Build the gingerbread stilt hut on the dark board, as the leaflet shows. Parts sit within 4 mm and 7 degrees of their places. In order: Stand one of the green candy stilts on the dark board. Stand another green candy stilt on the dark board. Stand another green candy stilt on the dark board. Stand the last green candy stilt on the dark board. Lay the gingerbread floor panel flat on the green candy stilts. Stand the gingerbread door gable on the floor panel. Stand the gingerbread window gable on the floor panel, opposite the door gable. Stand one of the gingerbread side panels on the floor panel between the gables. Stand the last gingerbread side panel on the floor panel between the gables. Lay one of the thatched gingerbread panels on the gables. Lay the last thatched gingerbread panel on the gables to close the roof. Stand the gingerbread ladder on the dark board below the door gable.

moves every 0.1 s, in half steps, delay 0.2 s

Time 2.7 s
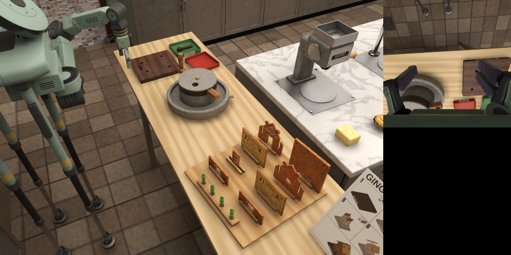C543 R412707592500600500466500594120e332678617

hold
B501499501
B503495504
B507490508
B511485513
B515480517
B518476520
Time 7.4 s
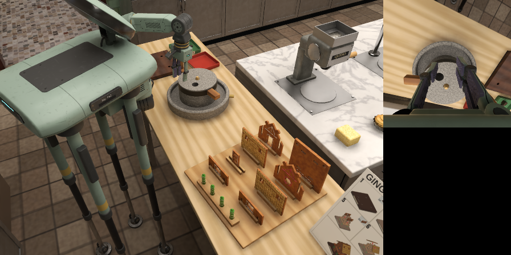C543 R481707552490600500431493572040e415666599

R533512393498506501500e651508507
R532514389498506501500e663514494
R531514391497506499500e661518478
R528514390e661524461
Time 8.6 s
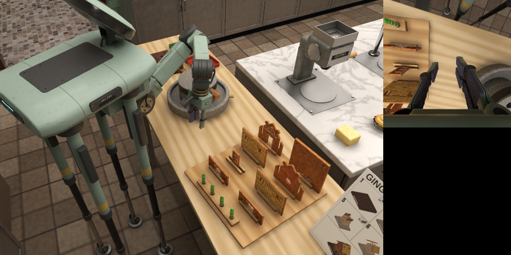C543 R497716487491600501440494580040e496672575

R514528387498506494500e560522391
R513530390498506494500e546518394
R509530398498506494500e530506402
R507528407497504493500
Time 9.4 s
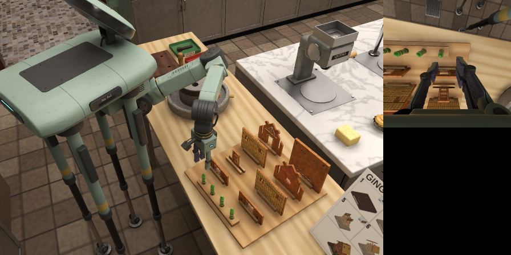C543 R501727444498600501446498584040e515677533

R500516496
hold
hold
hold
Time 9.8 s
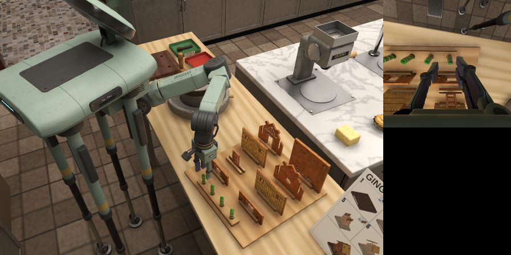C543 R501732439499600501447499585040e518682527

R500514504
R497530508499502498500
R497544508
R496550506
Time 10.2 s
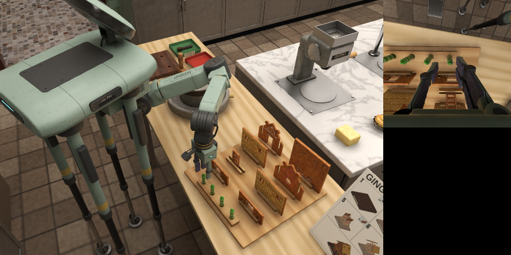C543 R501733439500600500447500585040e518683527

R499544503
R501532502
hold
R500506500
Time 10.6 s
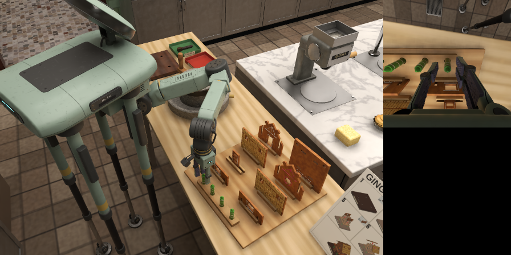C543 R501742441501600500448500585040e519686529

R500500500
R500500500500500500468
hold
hold
hold
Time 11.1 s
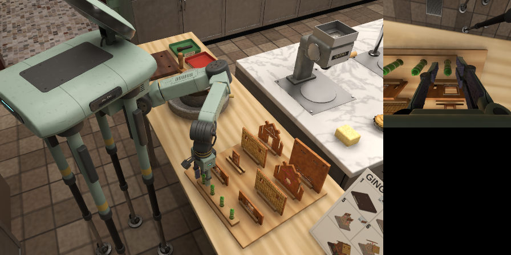C543 R501744441500600500448500585039e520687529

hold
hold
hold
hold
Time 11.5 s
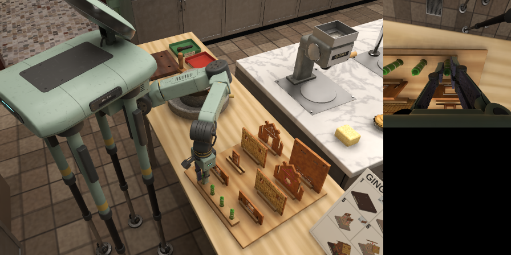C543 R501744441500600500448500585014e520687529

hold
hold
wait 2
R500484500
R501466502
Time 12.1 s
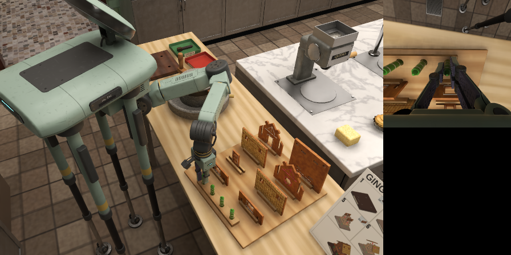C543 R501744441500600500448500585013e520687529

R502446506
R506436515
R515428537500496500500
R523430560500492500500
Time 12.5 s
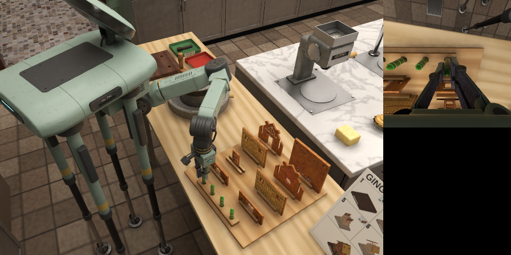C543 R501736442501600500448500585013e518683531

R529438581502488499500
R531446591504488499500
R530452600504488499500
R529458602502488499500
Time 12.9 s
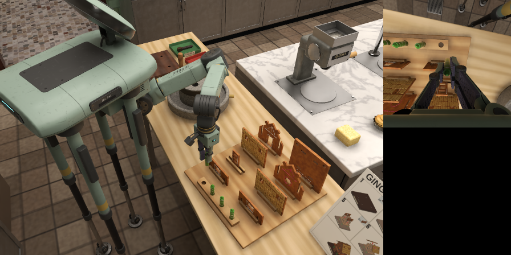C543 R505723453501600500444501583013e515679541

R529464607501486497500
R527468608501486497500
R523470609502486499500
R521472610502486499500e434492590
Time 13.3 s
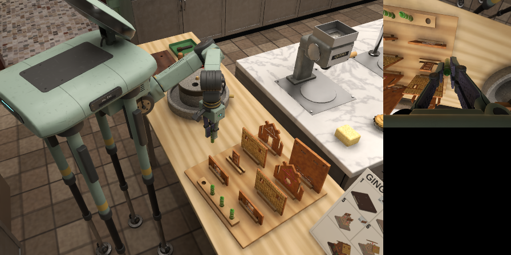C543 R511714474502600500436501577013e508678560

R520474610501486497500e428488584
R515474610501486497500e418486581
R513476611501486497500e413488575
R512478613502486499500e414496570
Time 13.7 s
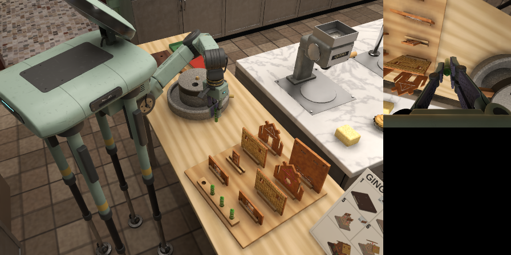C543 R516708497504600501429502570013e495678579

R509480610502488499500e409490559
R508480613499486498500e405492554
R501480613499486498500e396488547
R499482612501486497500e408498540
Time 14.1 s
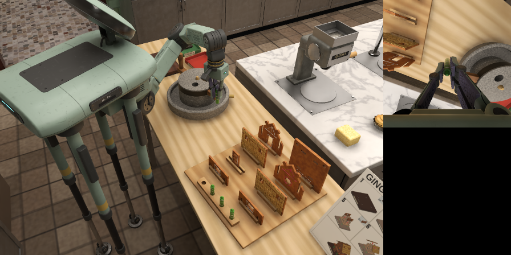C543 R518703520505600501423503563013e477677594

R498484615501486497500e407496532
R494486612499486498500e411498524
R489488614499486498500e414502521
R485488611501486497500e414496512
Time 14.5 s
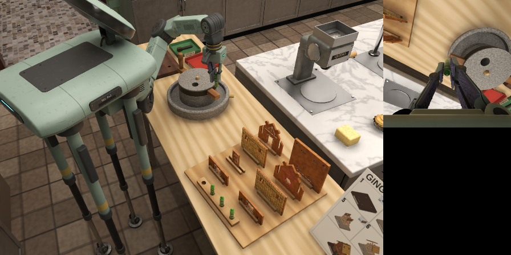C543 R518699544507600501417505555013e457676603

R482490614501486497500e419498508
R478490614502486499500e422496503
R475492611500488500500e426494499
R471494608500488500500e435502500
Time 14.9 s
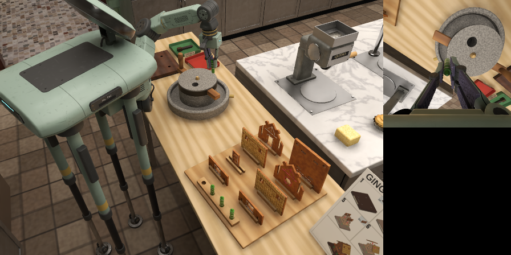C543 R515697568508600501412507546013e438676606

R465498608499486498500e436500495
R461500608499486498500e434494489
R455502606500486500500e443500492
R453504600500488500500e456514498
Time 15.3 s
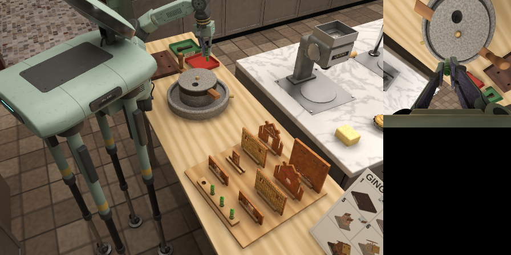C543 R507696594509600500407508536013e420675605

R449510600501488502500e451506491
R444514597501488502500e448494484
R437516591501488502500e452500487
R434522588501488502500
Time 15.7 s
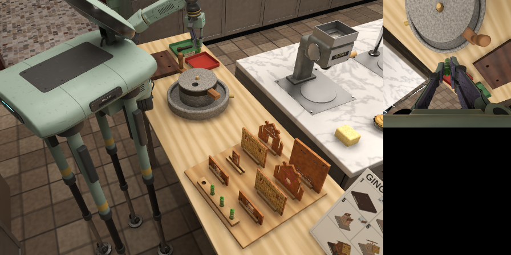C543 R498697613509600500405508529013e413677604

R430528585499488503500
R427534578500488504500e459508488
R423544571500490504500e453498480
R422552563500490506500
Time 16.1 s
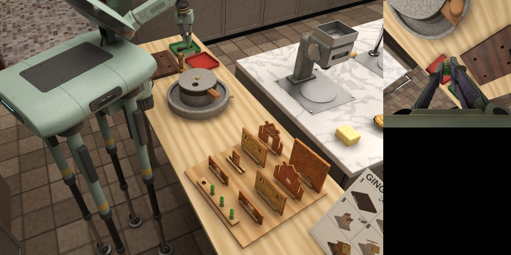C543 R484701632508600500402507520013e404679602

R424562553500492506500
R428574547500492506500
R440580534500494506500e460532490
R455580522e466510485
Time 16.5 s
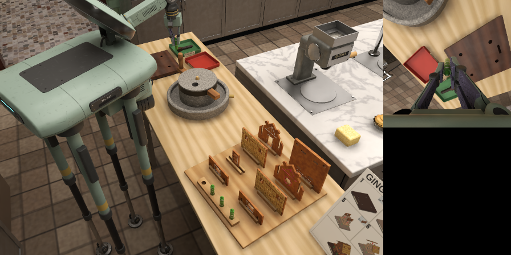C543 R468712645504600500401504513013e394682599

R470576512501498504500e473508487
R484564504501498502500e480516493
R494552500
R498536501
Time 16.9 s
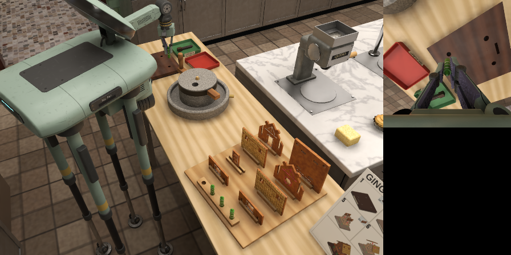C543 R458729651500600500401500510013e387686597

R500518500
hold
hold
R499506498
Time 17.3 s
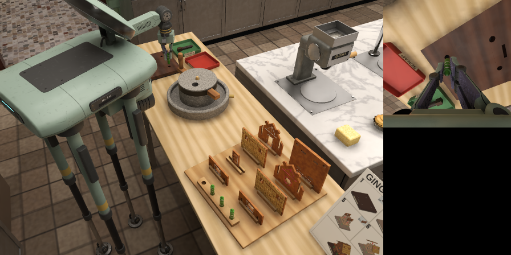C543 R457737651500600500400500510013e385690597

R500512496502502499500
R500516496
R499514498
R500512500
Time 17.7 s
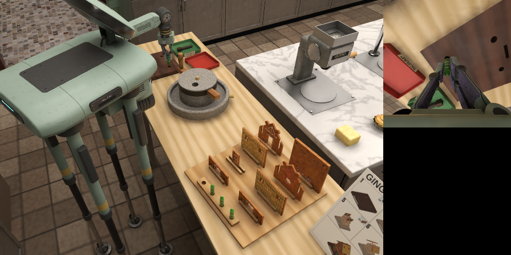C543 R457739650500600501401500510013e385691597

R500510500
R500508500
R500508500
R500510500
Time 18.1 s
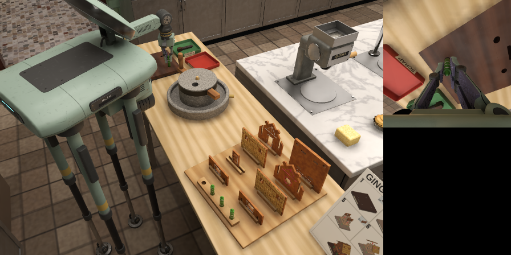C543 R457741650500600501401500511013e384692597

R500514500
R500514500
R500514500
R500512500
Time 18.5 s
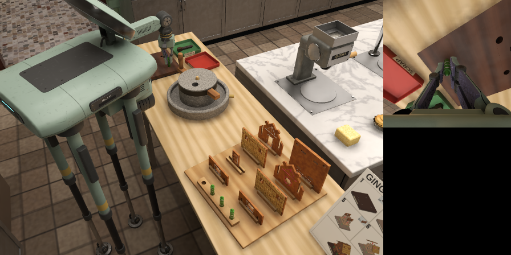C543 R457743650500600501401500511013e384693597

R500510500
R500506500
hold
hold
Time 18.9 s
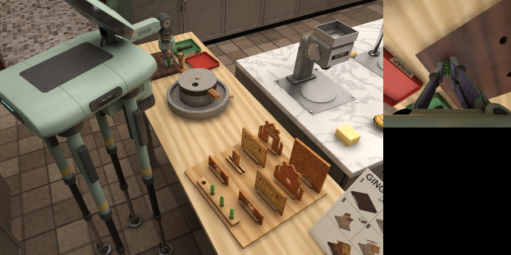C543 R457746650500600501401500511013e384694597

R500502500500500500527
hold
hold
hold
hold
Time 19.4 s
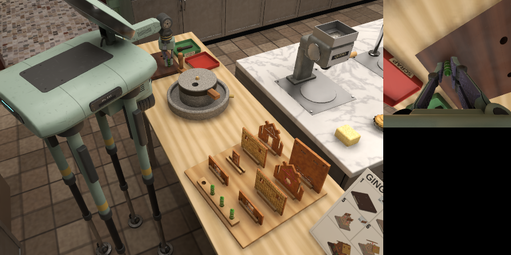C543 R457746650500600501401500511019e384694597

hold
hold
hold
hold
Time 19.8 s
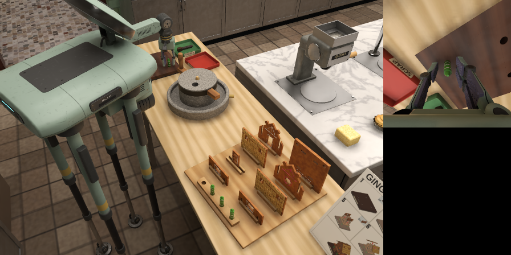C543 R457746650500600501401500511040e384694597

hold
hold
hold
R500484500
R500464500
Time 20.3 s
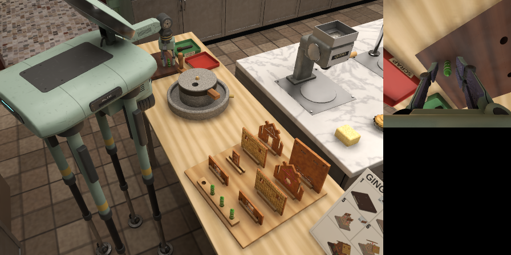C543 R457746650500600501401500511040e384694597

R499444498
R499432498
R502418495
R509402490
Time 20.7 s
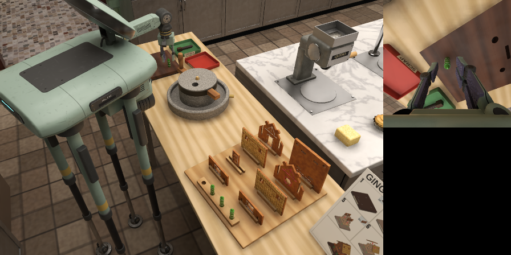C543 R457736650500600501401500510040e385689596

R516396481499500498500
R523394472499498496500
R529404459499498496500
R539408446498498494500
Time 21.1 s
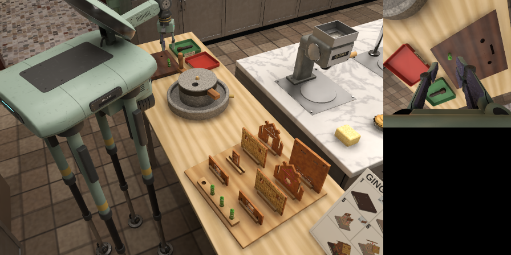C543 R459717647501600501401501510040e388682595

R545420435498498494500
R549432427498496494500e516478498
R551444416498496494500e516488502
R551456411498496494500e517496506
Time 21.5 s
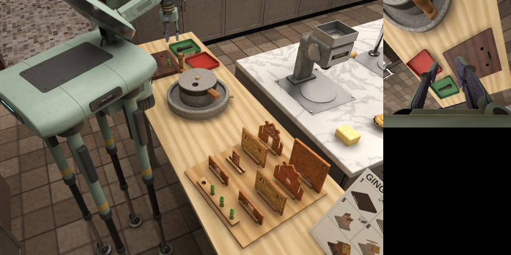C543 R467699635505600500400505508040e392673593

R552464407498498494500e517492504
R552472402496498495500e518486502
R549480401496496495500e520488503
R550484397496496495500e522484500
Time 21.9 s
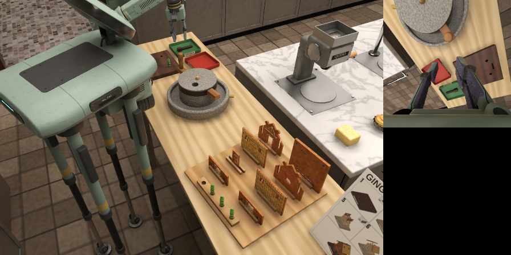C543 R478689616509600500401509506040e395670594

R546490398e527492509
R545494394497498497500e536498516
R545500394497496497500
R542502393497496497500
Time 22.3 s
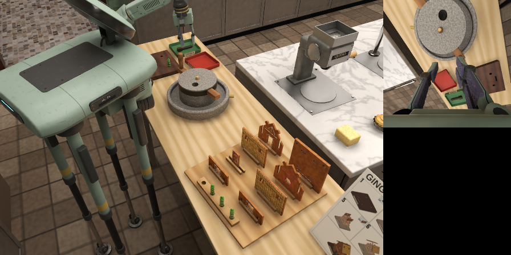C543 R488686595511599499401511504040e400667594

R539504392e546488508
R537506391497498497500e563504523
R537512391e574506525
R533512393497498499500e580502518
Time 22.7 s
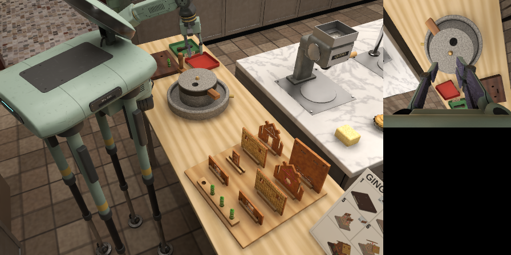C543 R498687569513599498401513501040e412665597

R531514391e589502514
R529516392498498501500e604506513
R527516393498496501500e607502503
R525518389e614502494
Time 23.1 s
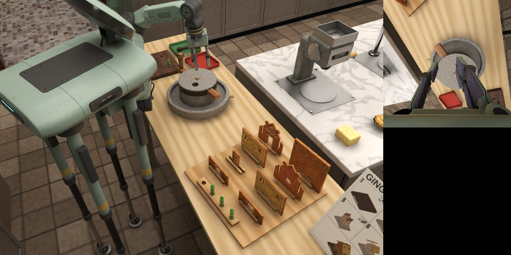C543 R504689550513599498401513500040e425664599

R523520388e621504485
R521522389498500501500e621504474
R518522392499498503500e621506463
R515522389e634518452
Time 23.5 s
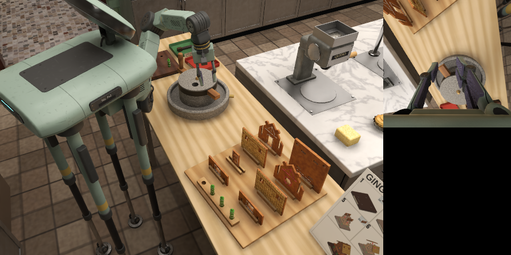C543 R509693527513599498401513498040e449664598

R514524387499498503500e627516442
R513526390e613512432
R509526391499500503500e604512425
R506528390499500503500e593512419
